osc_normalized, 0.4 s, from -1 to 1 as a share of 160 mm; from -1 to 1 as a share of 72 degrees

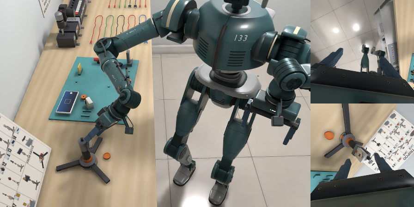R 545 -288 162, 56 -46 -69, 82 17 55, 70. L 387 253 373, 0 0 -100, 0 -100 0, 110. Base. Camera 1003 269 1025, -59 -37 -71, -53 85 0

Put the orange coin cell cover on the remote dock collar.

[0.079, -0.070, 0.085, 0.319, 0.150, -0.250, -0.38, 0.000, 0.000, 0.000, 0.000, 0.000, 0.000, -1.00, 0.000, 0.000, 0.000]
